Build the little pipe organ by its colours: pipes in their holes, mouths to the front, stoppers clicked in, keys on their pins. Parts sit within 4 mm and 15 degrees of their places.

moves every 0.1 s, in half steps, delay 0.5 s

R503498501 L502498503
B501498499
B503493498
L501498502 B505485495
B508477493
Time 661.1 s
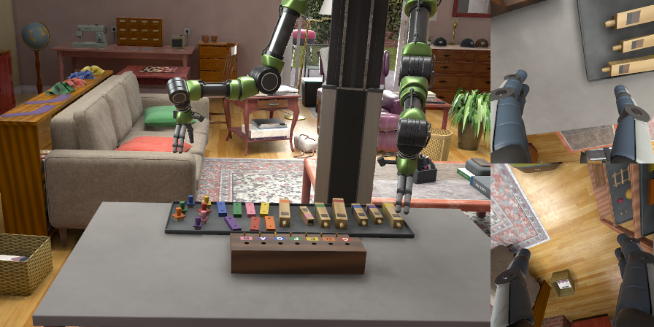C518 R446649751500600500473500404126t500425646i512574647m488574647e522585763 L621649617500600500527500596126t500575645i512426647m488426647e638563678

B511470490
B514463488
B516457485
B517452483
B519447482
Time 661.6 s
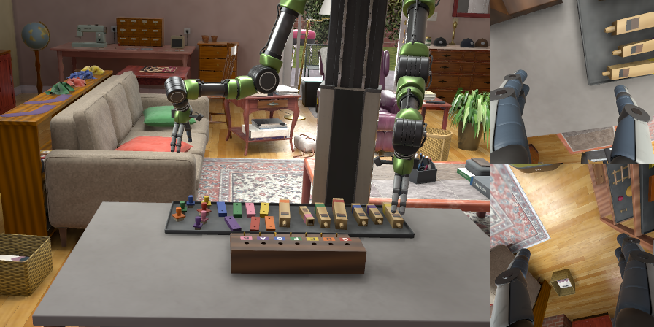C518 R443649752500600500472500404126t500425646i512574647m488574647e519585763 L616649617500600500528500596126t500575645i512426647m488426647e635562678

B521442481
B522439480
B522436478
B523434477
B524433477
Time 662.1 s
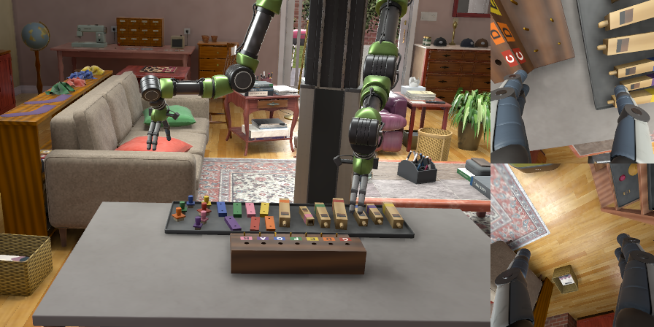C518 R418649759500600500467500406126t500425646i512574647m488574647e498585766 L584649615500600500533500594126t500575645i512426647m488426647e609562675

B524433478
R503498503 B523434478
B523436478
B522439479
B521442480
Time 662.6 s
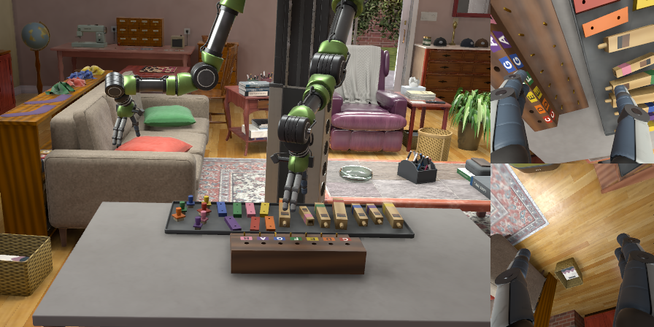C518 R386649771500600500461500408126t500425646i512574647m488574647e463585773 L542649616500600500539500592126t500575645i512426647m488426647e567562674

B519446482
B518451484
B516457486
B513463487
B511470489
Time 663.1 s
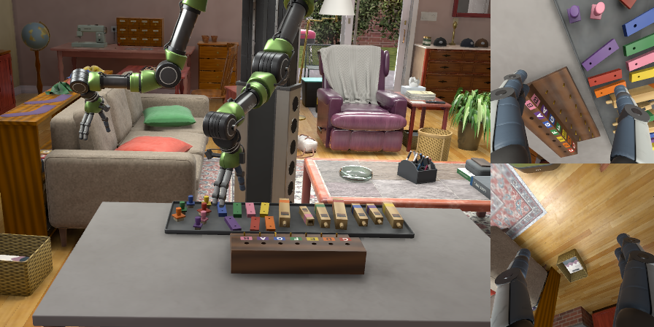C518 R350650787500600500453500412126t500425646i512574647m488574647e428585783 L493649620500600500547500588126t500575645i512426647m488426647e523563676

B508477492
B506484495
B503492497
hold
hold
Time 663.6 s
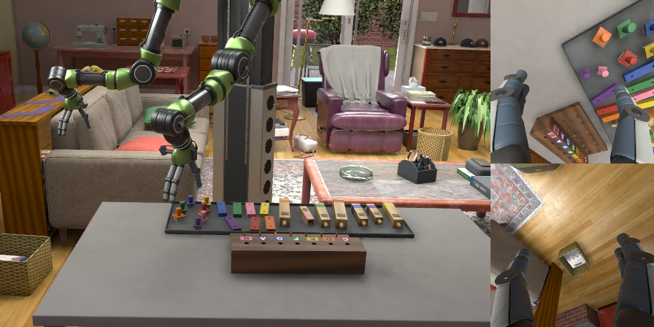C518 R323650802500600500448500415126t500425646i512574647m488574647e402585792 L456649626501600500552500585126t500575645i512426647m488426647e492563680

hold
hold
hold
hold
hold
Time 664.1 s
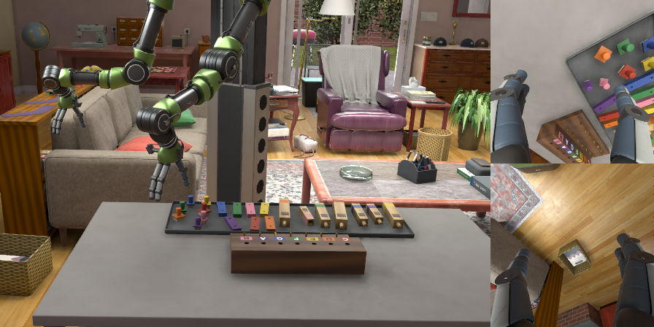C518 R318650805500600500447500415126t500425646i512574647m488574647e395585795 L448649628500600500553500585126t500575645i512426647m488426647e482563681

hold
hold
hold
R503504500 L503504503e498500496
R502518501e497518500 L502518501e498514496
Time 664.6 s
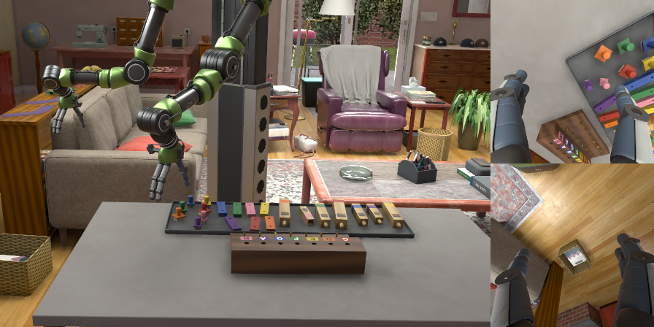C518 R318650805500600500447500415126t500425646i512574647m488574647e395585795 L448649628500600500553500585126t500575645i512426647m488426647e482562681

R502534501e497534500 L502532501e498530496
R502542501e498546499 L502542501e498542496
R502538501e498542499 L502540501e498540496
R503524500
hold
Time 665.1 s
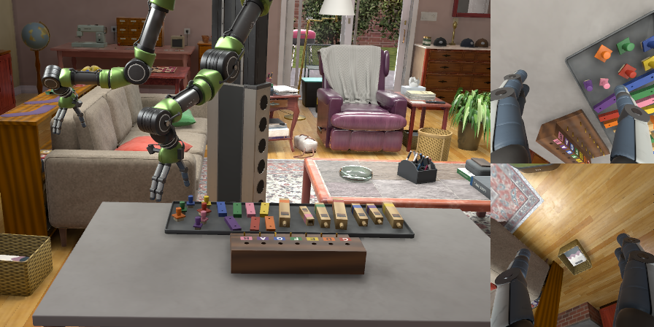C518 R318650805500600500447500415126t500425646i512574647m488574647e395585795 L448649627500600500553500585126t500575645i512426647m488426647e482562681

hold
hold
L507500501500498500500t500499500i500501500m500501500
L521504491497490500500t500491500i500509500m500509500
L544510479493478502500t500488500i500512500m500512500
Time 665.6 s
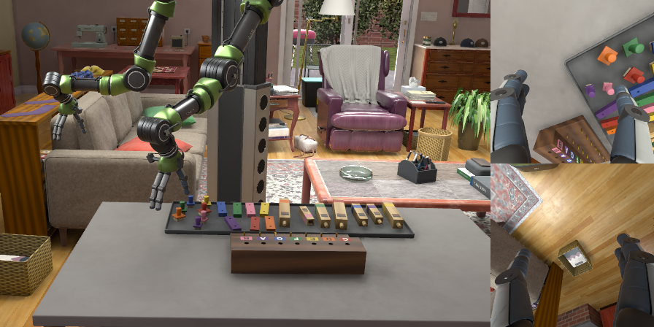C518 R318657805500600500447500415126t500425646i512574647m488574647e395592795 L448656627500600500553500585126t500575645i512426647m488426647e482569681

L585518464489458501500t500489500i500511500m500511500
L622524454486440501500t500489500i500511500m500511500
L655528455487424500500t500489500i500511500m500511500
L671528463488416498500t500489500i500511500m500511500
L680528478493412496500t500489500i500511500m500511500
L681526492494410495500t500489500i500511500m500511500
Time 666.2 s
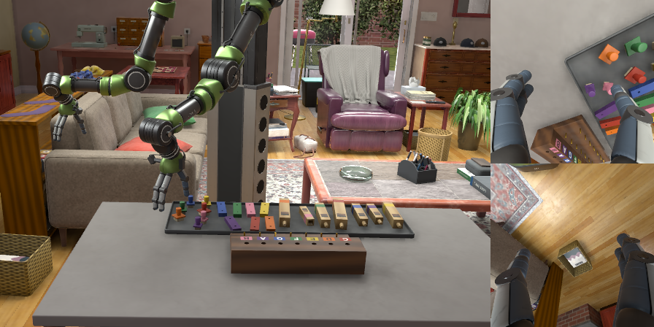C518 R318657805500600500447500415126t500425646i512574647m488574647e395593795 L450657626500600499550501587116t500567646i512434647m488434647e483570681

L681522508497408495500t500489500i500511500m500511500
L681520524498408496500t500489500i500511500m500511500
L680516541501406496500t500489500i500512500m500512500
L677514554503404497500t500488500i500512500m500512500
L671510570505402497500t500495500i500504500m500504500
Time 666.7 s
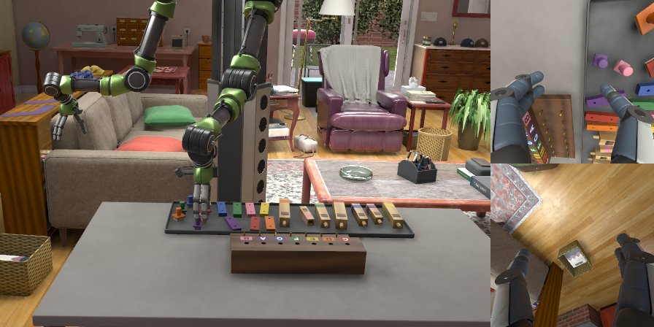C518 R318657805500600500447500415126t500425646i512574647m488574647e395593795 L477662618503600492506508600082t500550646i512451647m488451647e500578684

L662508584507400498500t500489497i500508498m500508498
L654506600510398501500t500496500i500504500m500504500
L642502614512396502500t500490498i500508499m500508499
L626498624515394504500t500479492i500517495m500517495
L609496628515398507500t500496499i500503499m500503499
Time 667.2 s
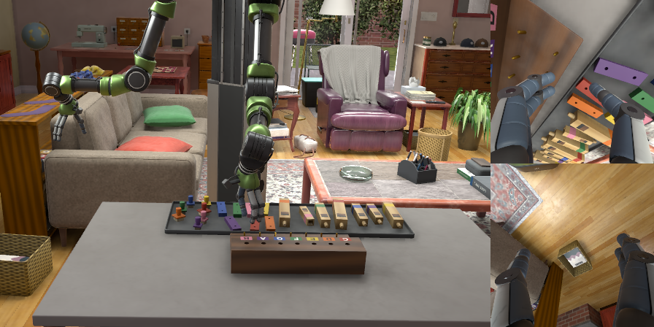C518 R318657805500600500447500415126t500425646i512574647m488574647e395593795 L511666622510599495447509585048t500533646i512468647m488468647e517586693

L582496613515414507500t500508503i500496502m500496502
L556498589510434506500i500492503m500492503
L532498555507460504500
L515500528
hold
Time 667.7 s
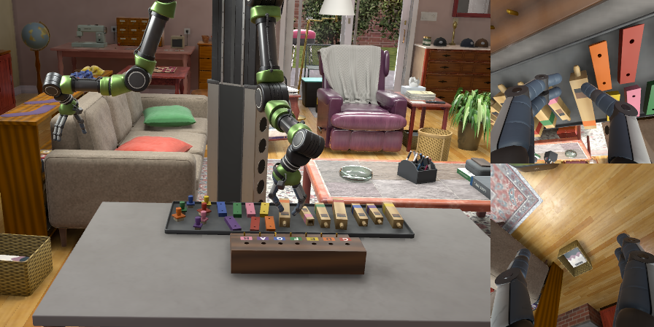C518 R318657805500600500447500415126t500425646i512574647m488574647e395593795 L540667641508599508406505533021t500518643i512480645m488480645e526593710

hold
L503500503500498500500
hold
hold
L497514495500496500500
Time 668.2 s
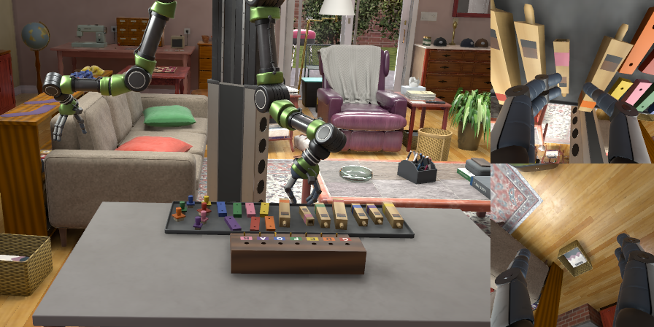C518 R318657805500600500447500415126t500425646i512574647m488574647e394593795 L551667657499599517400500491032t500525646i512476647m488476647e527596722

L493528489500492500500
L495538488
L499538492
L511528499
L524516502
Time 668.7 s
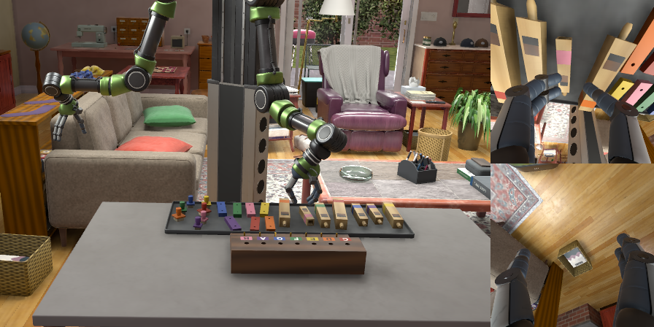C518 R318657805500600500447500415126t500425646i512574647m488574647e395593795 L552667657498599517401500490033t500525646i512476647m488476647e527596722

L535506505
L540502505
L540502508
L540500508
L530498504
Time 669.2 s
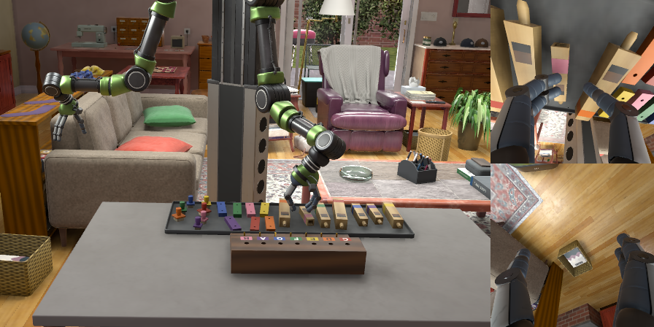C518 R318657805500600500447500415126t500425646i512574647m488574647e394593795 L551672655498598517401500486033t500525646i512476647m488476647e528595720

L516498503
L494498501
L476500498
L474510499
L482518500
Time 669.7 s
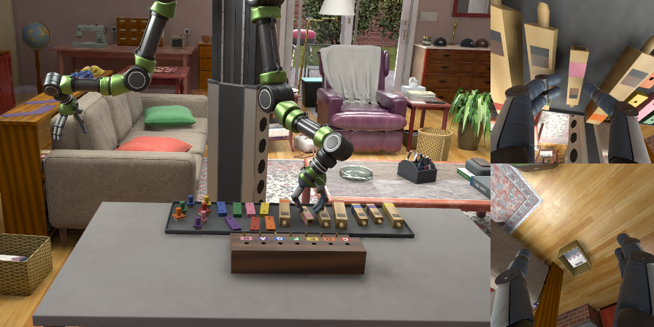C518 R318657805500600500447500415126t500425646i512574647m488574647e395593795 L557674656498599517401500486032t500525646i512476647m488476647e531594718

L490524499
L494524501
L497518500
hold
hold
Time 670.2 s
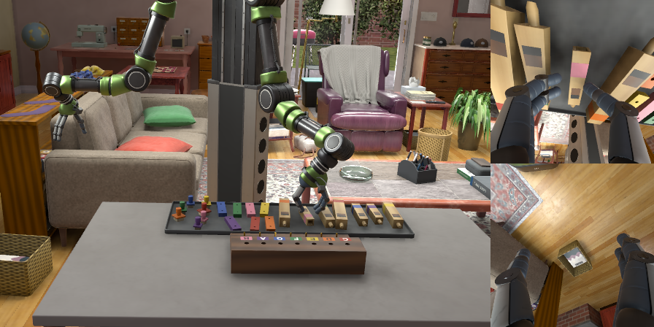C518 R318657805500600500447500415126t500425646i512574647m488574647e395593795 L558674656498598517401500486033t500525646i512476647m488476647e530594718

hold
hold
hold
hold
Lt500494500i500505500m500505500
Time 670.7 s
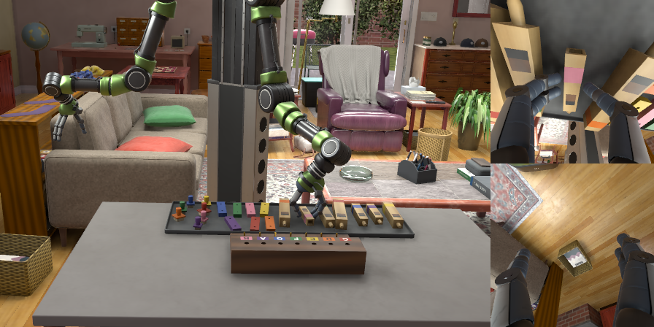C518 R318657805500600500447500415126t500425646i512574647m488574647e394593795 L556678656498598517401500486033t500525646i512476647m488476647e531594717

L500502500
Lt500494500i500505500m500505500
Lt500499500i500501500m500501500
L502500501t500493498i500505499m500505499
L502498501t500486494i500511496m500511496
L502486501t500479491i500516494m500516494
L500470500497500500500t500482492
L489446488487500500500t500482492i500516494m500516494
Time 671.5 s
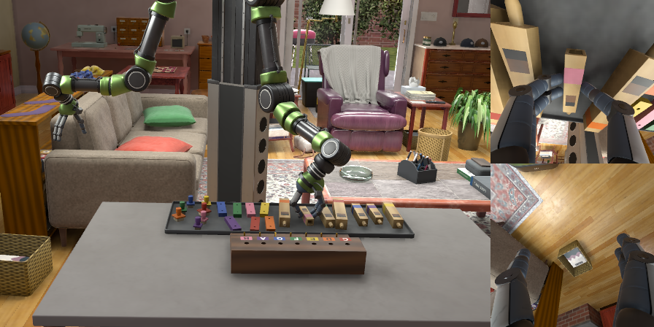C518 R318657805500600500447500415126t500425646i512574647m488574647e395593795 L556678656498598517401500486024t500521646i512480647m488480647e531594717

L474424468474500499500
R500500503 L452414439454502496500t500482492i500517494m500517494
L431416411437504494500
L415424390423504493500
L407432378416504495500
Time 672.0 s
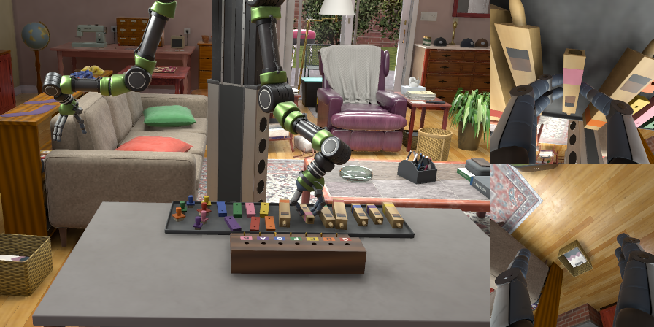C518 R318657805500600500447500415126t500425646i512574647m488574647e395593795 L556676656498599517401500486018t500517644i512481646m488481646e530594718

L403438369413504495500
L403444367411506494500
L403448364411504494500
L403452364411504494500
L403458364411504494500
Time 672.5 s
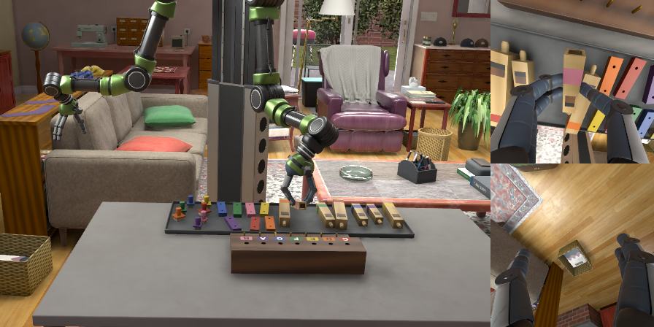C518 R318657805500600500447500415126t500425646i512574647m488574647e394593795 L545661641501598483401499488018t500517644i512482646m488482646e523597727

L404462362411504494500
L408468361413504492500
L416474364417504493500
L431484383430502493500
L449492408445500493500
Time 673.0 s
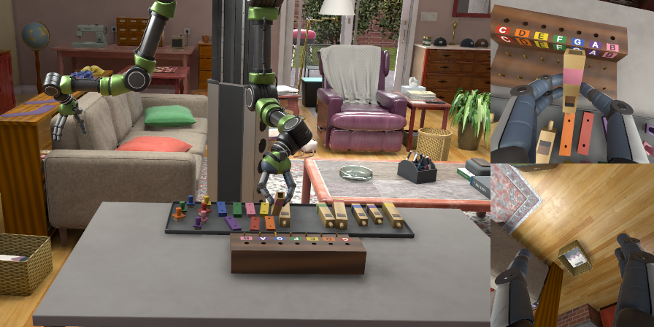C518 R318657805500600500447500415126t500425646i512574647m488574647e394593795 L526651614503574432400498493018t500517644i512482646m488482646e518597735

L471496442465498495500
hold
hold
L500500500497500500500
L500498500
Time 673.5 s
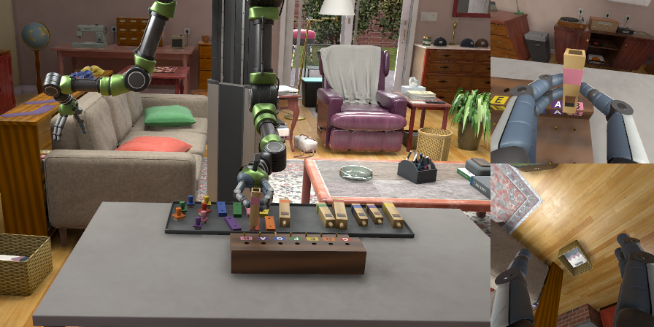C518 R318657805500600500447500415126t500425646i512574647m488574647e394593795 L509644587502529404400499497018t500517644i512482646m488482646e519596723

hold
hold
L497512487500496500500
L492522478498492499500
L492526478
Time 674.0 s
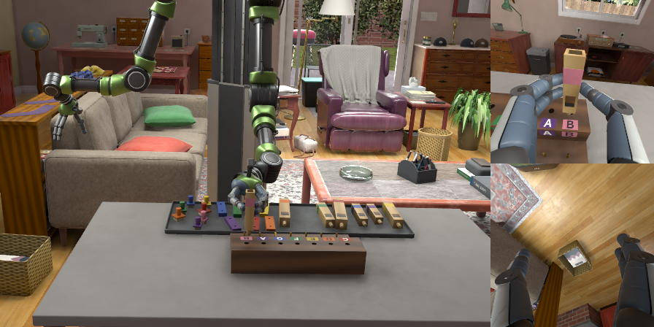C518 R318657805500600500447500415126t500425646i512574647m488574647e395593795 L506643582504518402400500496018t500517644i512482646m488482646e519595715

L494524485
L499524494
L501524498
L502528501
L502530501t500483493m500517493
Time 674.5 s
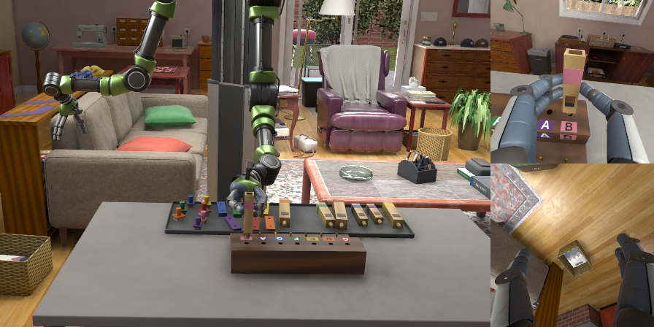C518 R318657805500600500447500415126t500425646i512574647m488574647e394593795 L505645580505517402400500495018t500517644i512482646m488482646e518594712

L502522501
hold
hold
L502500501
hold
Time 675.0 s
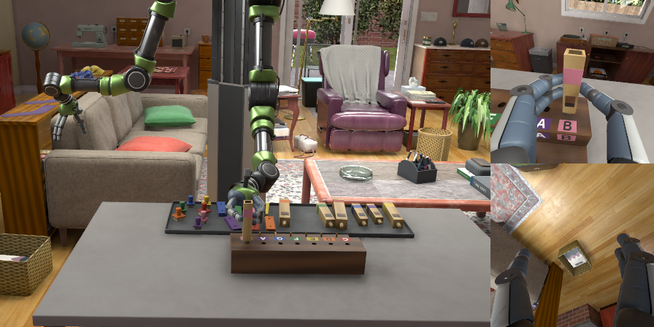C518 R318657805500600500447500415126t500425646i512574647m488574647e395593795 L505650578507517402400501493018t500517644i512482646m488482646e518592706

hold
Lt500487495i500513495m500513495
L503500503t500495499i500505499m500504499
Lt500501500i500499500m500499500
L505498507t500502500i500498500m500498500
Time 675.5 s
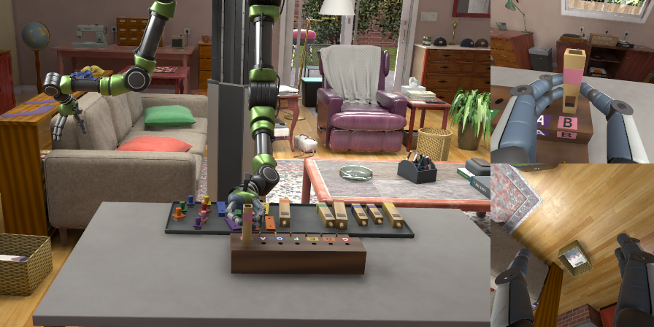C518 R318657805500600500447500415126t500425646i512574647m488574647e395593795 L505653578507517402400501493018t500517644i512482646m488482646e518591703

L504496511t500503500i500497500m500497500
L505490522501502498500
L511482549501512490500
L524474577499526476500t500502500i500499500
L551474608501546459500t500502500i500499500m500499500
L578480625502562442500
L603492633505572431500t500501500
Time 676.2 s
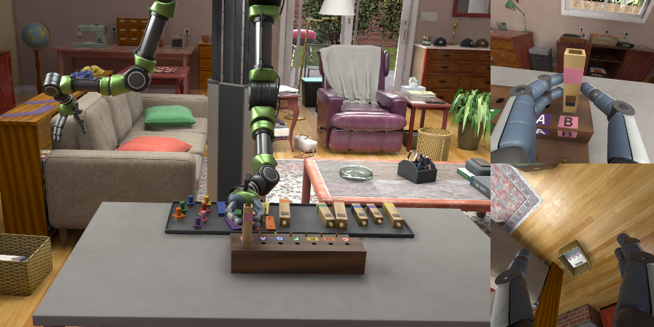C518 R318657805500600500447500415126t500425646i512574647m488574647e394593795 L505653579507517402400501493023t500520645i512480647m488480646e518591704

L620504631506578424500
L632512626507580423500t500501500
L640516622508580425500
L643516619508580425500
L645514616508580425500
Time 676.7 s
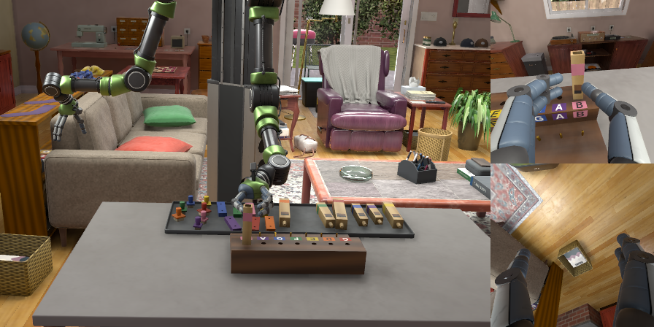C518 R318657805500600500447500415126t500425646i512574647m488574647e395593795 L510648593491516402402518512028t500523645i512478647m488478646e520596721

L643514612508580425500
L644514608508582425500
L643516607508582425500
L643518604506582424500
L644520602505582426500
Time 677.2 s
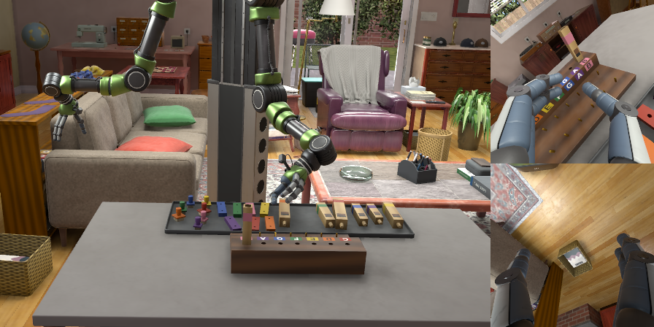C518 R318657805500600500447500415126t500425646i512574647m488574647e394593795 L530650614458531414434555552030t500524645i512477647m488477646e526596724

L642520601506584424500
L641522600506584424500
L641524600506584424500
L639528598506584424500
L639532598506582424500
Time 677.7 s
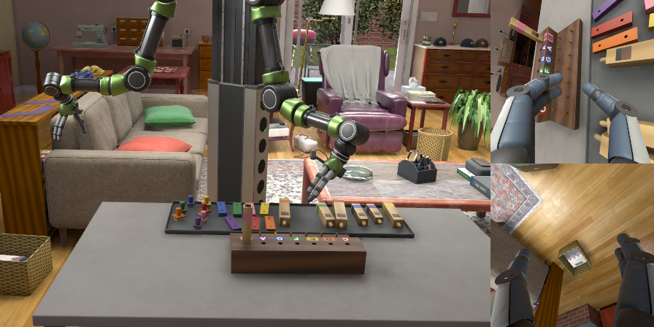C518 R318657805500600500447500415126t500425646i512574647m488574647e394593795 L557654636443559443500570572030t500524645i512477647m488477646e534594719

L636538596506582424500
L630542591506580424500
L608542577506568437500
L580536557505552450500
L550526534503534469500
